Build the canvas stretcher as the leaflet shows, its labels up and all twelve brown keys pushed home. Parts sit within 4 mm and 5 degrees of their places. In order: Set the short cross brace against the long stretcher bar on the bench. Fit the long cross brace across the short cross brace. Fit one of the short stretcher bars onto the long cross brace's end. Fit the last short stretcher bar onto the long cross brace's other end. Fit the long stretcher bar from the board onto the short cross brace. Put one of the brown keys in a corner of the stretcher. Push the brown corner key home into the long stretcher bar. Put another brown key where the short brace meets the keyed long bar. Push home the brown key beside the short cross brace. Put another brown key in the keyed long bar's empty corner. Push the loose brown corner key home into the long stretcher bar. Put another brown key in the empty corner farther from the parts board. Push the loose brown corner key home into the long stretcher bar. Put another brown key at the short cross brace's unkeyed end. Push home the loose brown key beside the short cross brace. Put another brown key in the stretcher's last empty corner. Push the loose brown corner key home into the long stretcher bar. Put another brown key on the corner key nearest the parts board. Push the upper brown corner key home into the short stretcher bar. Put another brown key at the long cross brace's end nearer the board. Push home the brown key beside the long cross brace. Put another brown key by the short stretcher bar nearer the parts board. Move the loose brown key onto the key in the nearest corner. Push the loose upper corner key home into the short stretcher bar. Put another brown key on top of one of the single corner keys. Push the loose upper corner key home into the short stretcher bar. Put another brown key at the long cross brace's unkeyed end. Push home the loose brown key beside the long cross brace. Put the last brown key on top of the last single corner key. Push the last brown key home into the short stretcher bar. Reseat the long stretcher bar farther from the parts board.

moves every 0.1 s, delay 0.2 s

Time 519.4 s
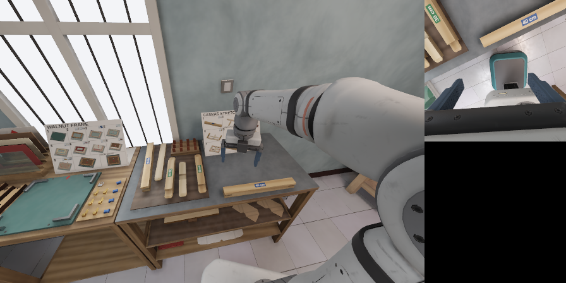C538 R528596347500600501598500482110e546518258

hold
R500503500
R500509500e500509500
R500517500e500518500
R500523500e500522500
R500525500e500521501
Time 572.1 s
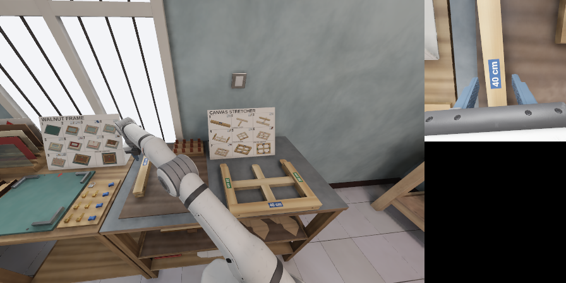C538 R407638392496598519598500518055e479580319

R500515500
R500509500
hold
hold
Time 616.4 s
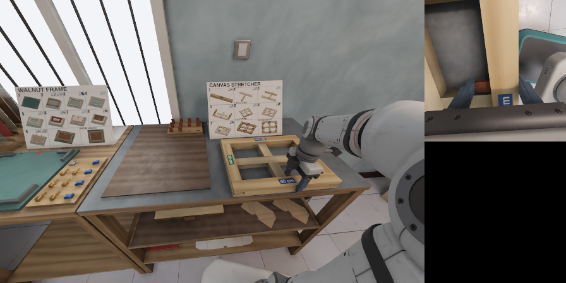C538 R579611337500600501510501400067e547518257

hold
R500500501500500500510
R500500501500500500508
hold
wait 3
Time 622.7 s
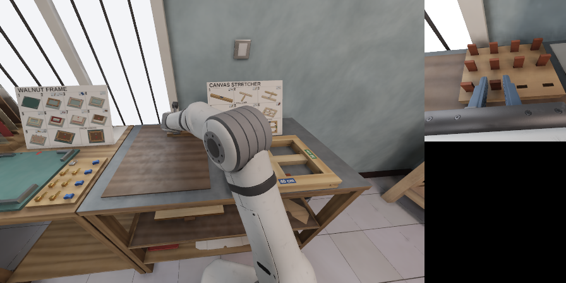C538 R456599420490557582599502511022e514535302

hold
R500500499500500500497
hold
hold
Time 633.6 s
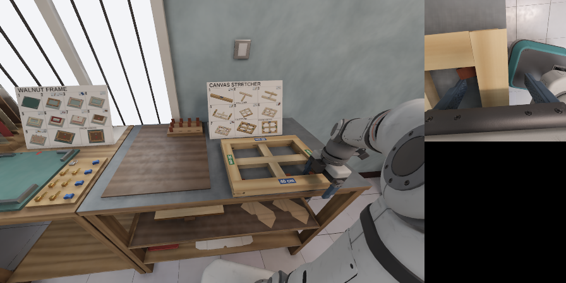C538 R601612336500600500510500401098e553518265

R501500503
R499500507
R499500511
R503500509
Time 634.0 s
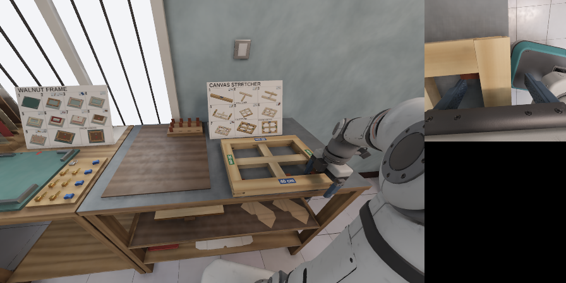C538 R602613337500600500510500401098e554519267

R507500504
R509499501
R509499500
R506500499
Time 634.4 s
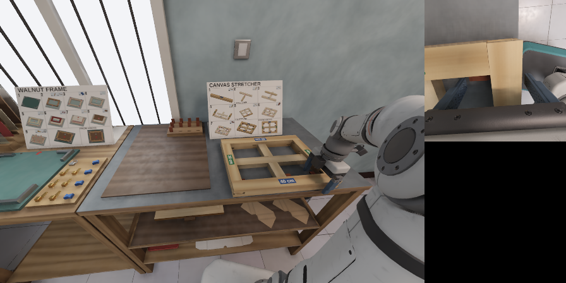C538 R604612340500600500510500401098e556519269

hold
hold
hold
R500500500501500500466
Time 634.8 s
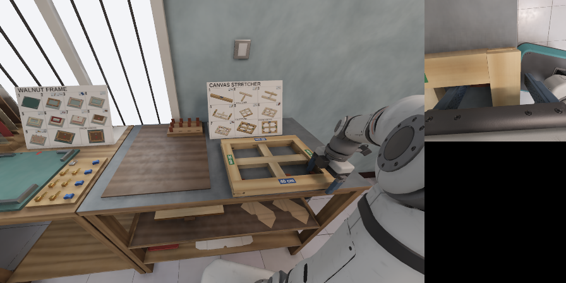C538 R606612340500600500510500401098e557519270

hold
R500500500500500500500
hold
hold
hold
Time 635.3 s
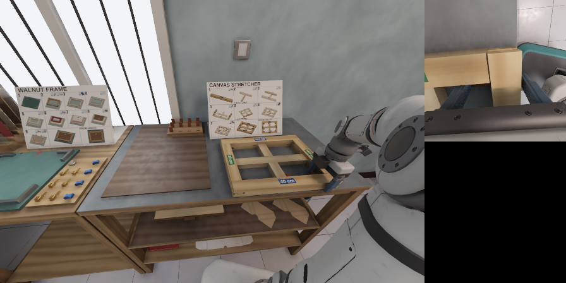C538 R606612340500600501510501401076e557519269

hold
hold
hold
hold
R500500500500500500508
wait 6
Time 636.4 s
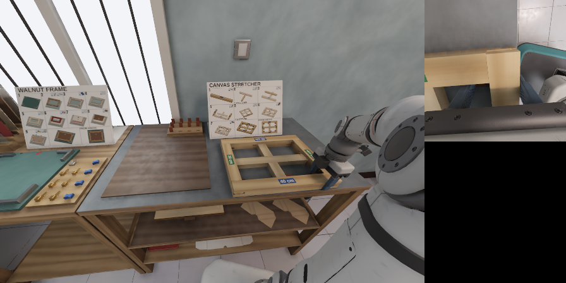C538 R606612340500600501510501401067e557519269

hold
R500493500
R500480500
R496470502500499499500
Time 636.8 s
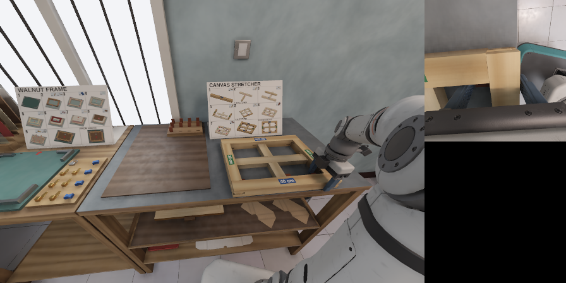C538 R606611340500600501510501401075e556519269

R490465505500497498500
R479472509500494496500
R466485514501490494500
R457495519502487493500
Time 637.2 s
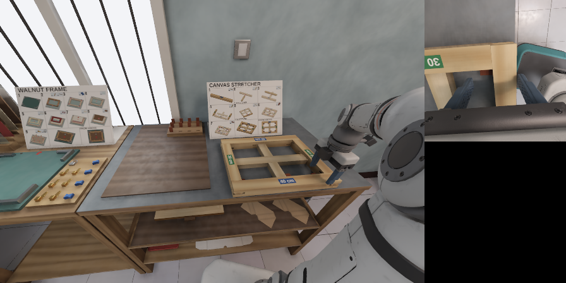C538 R601598342503600501515500401075e552518265

R454498520502486492500
R453499520502486492500
R452498521503486493500
R453498521503486493500
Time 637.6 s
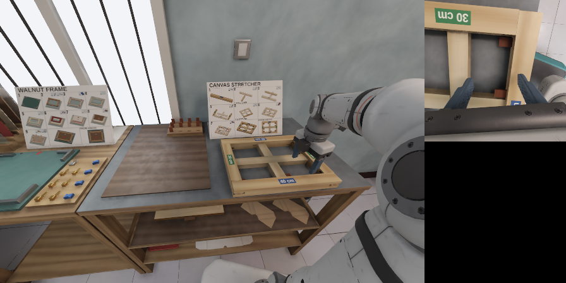C538 R584597349514599505532500405075e548518260

R453498522504486493500
R452499522504486493500
R452499522505486493500
R452498522505486494500
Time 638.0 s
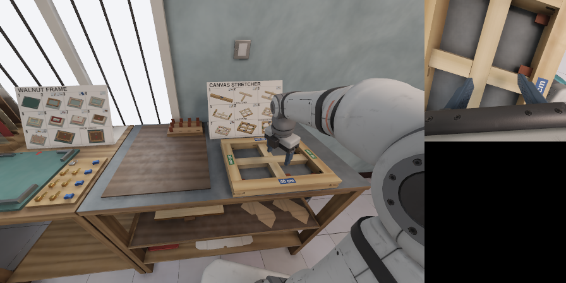C538 R563596358523596514551500414075e547518261

R452498522505486494500
R452498522506486494500
R452498523506486495500
R451497522506486495500
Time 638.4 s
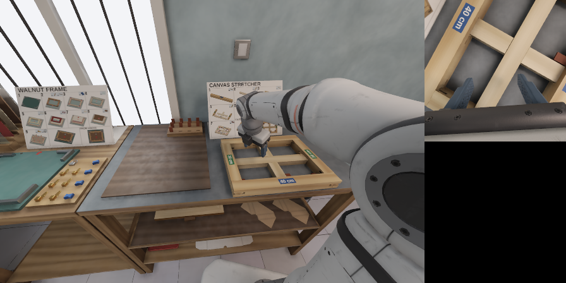C538 R539595369529591528570500429075e544518265

R451498522507486495500
R451498522507486496500
R451497523507486496500
R450498523508486496500
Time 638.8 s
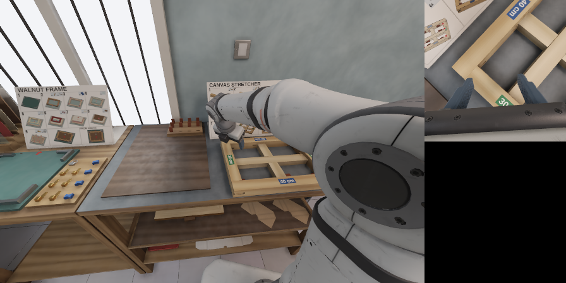C538 R520594377529586541582500443075e539519272

R450498522508486496500
R450497522508486497500
R450497523508486498500
R450497522508486498500
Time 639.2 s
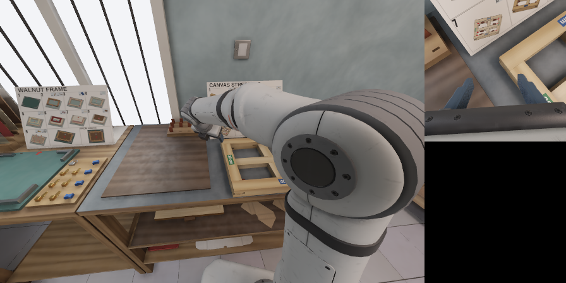C538 R498593387524579556592499461075e531522280

R450497522508486498500
R449497522509486498500
R449497522509486499500
R449497522508486500500
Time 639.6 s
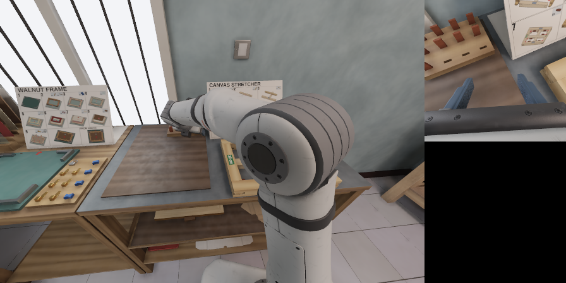C538 R476592396514571569598500481075e522526286

R450497522508486500500
R455499520508487500500
R463502519507489500500
R476507518505493501500
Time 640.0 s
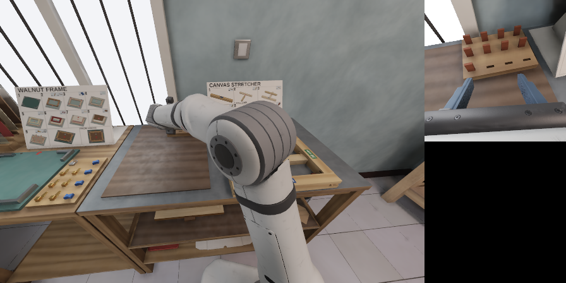C538 R451590406497561579600500504075e513531293

R489512516502497501500
R498511512
R500506505
hold
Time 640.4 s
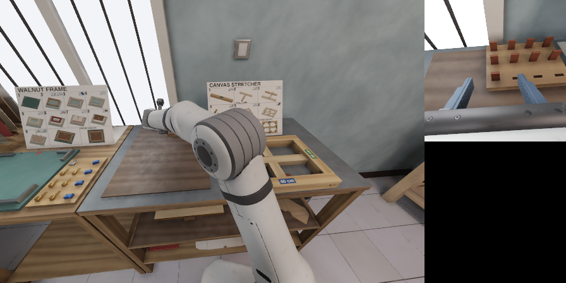C538 R444594412492558581600500510075e509536299

hold
hold
R500502504500500500460
R500505508500500500460
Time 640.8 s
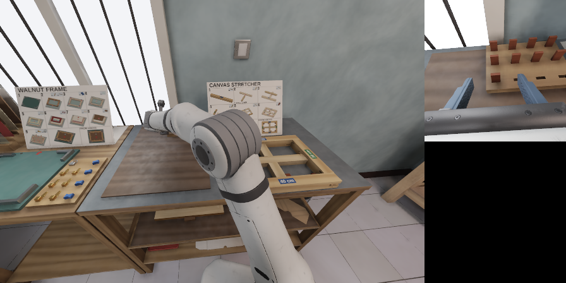C538 R444595413492558581599500510075e509536299

R500507510501500501460
R500505509501500501461
R499505508
R499505508
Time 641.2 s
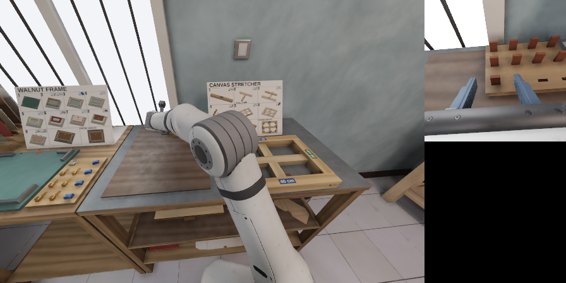C538 R444597416491557582599501510054e508538301

R499503505500500501500
R500500501
hold
hold
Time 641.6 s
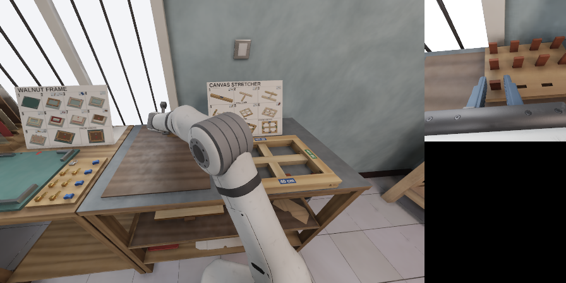C538 R444599419491557582599502510028e507539303

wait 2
R500500500500500500497
R500500500500500500496
hold
R500500500500500500497
hold
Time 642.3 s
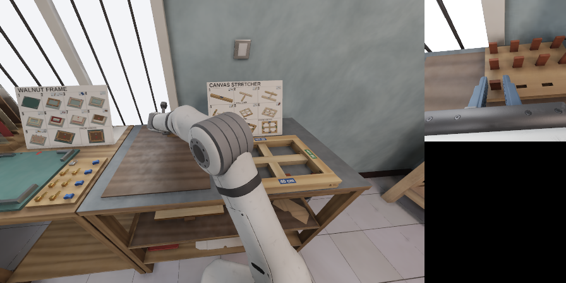C538 R444599418491557582599502510024e507539303

R500499500500500500497
hold
R500500500500500500497
hold
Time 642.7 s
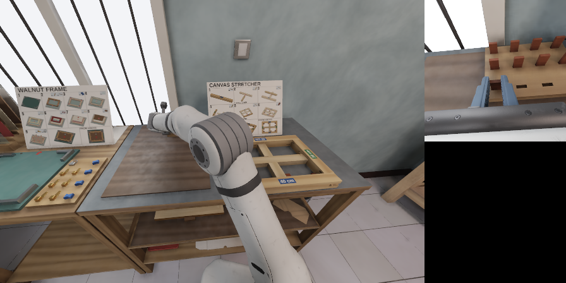C538 R444599419491557582599502510019e507539303

hold
R500495499500500500496
R500487500500500500509
R500479500
R500474500
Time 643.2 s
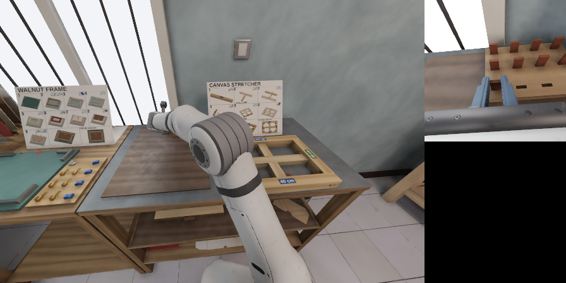C538 R444596418491557582599502510018e507539303

R505475499499503500500
R515481496497508499500
R526490493494515500500
R535497490491521501500
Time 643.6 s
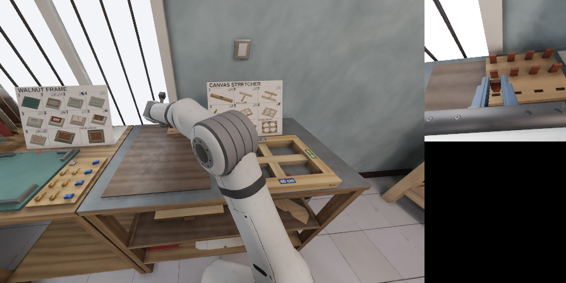C538 R447587418495559581600501505019e509537301

R543502489488525501500
R549504486487529502500
R552505484487532505500
R552505483487533507500
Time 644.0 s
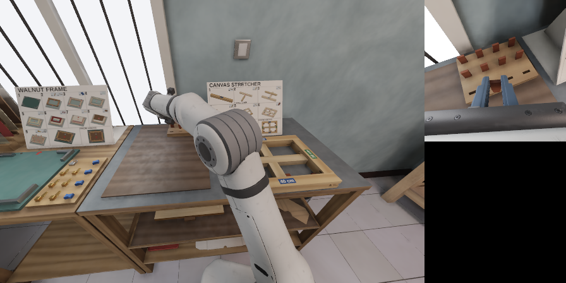C538 R465587413521571567595502469019e510537302

R553504483487533508500
R552504483488533509500
R550504483489533510500
R549504483491533512500
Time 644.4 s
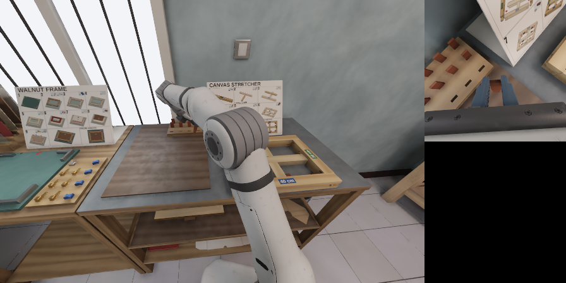C538 R487589406537585538569502427019e515537306

R548503483493533513500
R548502483495533513500
R547503485496533514500
R546503486498533515500
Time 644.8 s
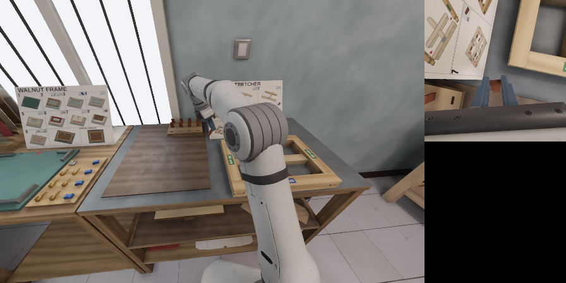C538 R508590399531595510525502403019e526535308

R545503486500533515500
R545502486502532514500
R545502488504532514500
R545501489505532513500
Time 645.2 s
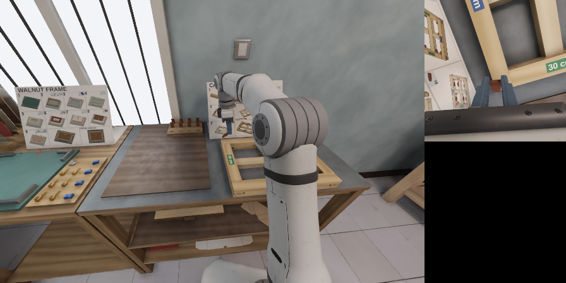C538 R528592393510599499476501403019e539530303

R545501490507532512500
R546501491509532511500
R547501491510532510500
R548501492511532509500
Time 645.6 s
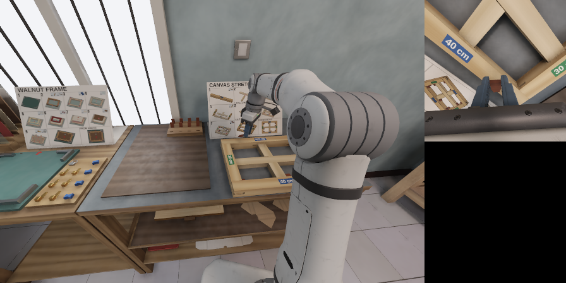C538 R551593389490599511428501430019e549525292

R548501492513533507500
R549501492514533505500
R549500492514532504500
R549500493513530502500
